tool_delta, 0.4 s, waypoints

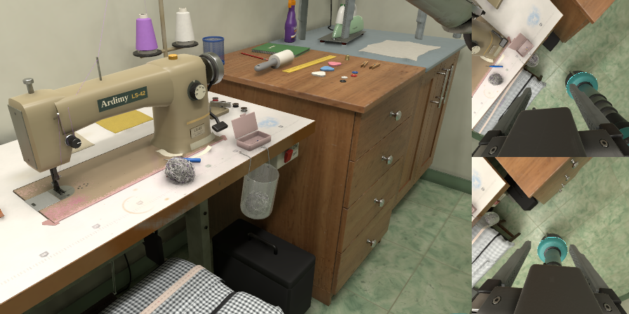R 464 180 942, 0 100 0, 100 0 8, 80. L 179 158 843, -1 100 2, 99 1 12, 80. Camera 502, -1 47 88, 100 1 0

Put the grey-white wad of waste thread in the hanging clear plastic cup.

R500500500 L474371586506517463500
